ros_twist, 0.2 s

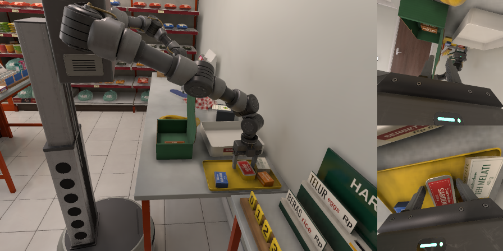R 649 -293 26, 0 0 -100, 100 -10 0, 75. L 499 168 215, -13 -86 -49, 99 -15 0, 30. Base. Camera 181 -997 635, 25 85 -47, 97 -25 5

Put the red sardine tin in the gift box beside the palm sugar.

right_twist: {linear: {x: -0.002, y: -0.003, z: -0.002}, angular: {x: 0.00, y: 0.00, z: 0.00}}
right_gripper: {position: 0.075}
left_twist: {linear: {x: 0.000, y: 0.000, z: 0.000}, angular: {x: 0.00, y: 0.00, z: 0.00}}
left_gripper: {position: 0.030}
cmd_vel: {linear: {x: 0.000, y: 0.000}, angular: {z: 0.00}}
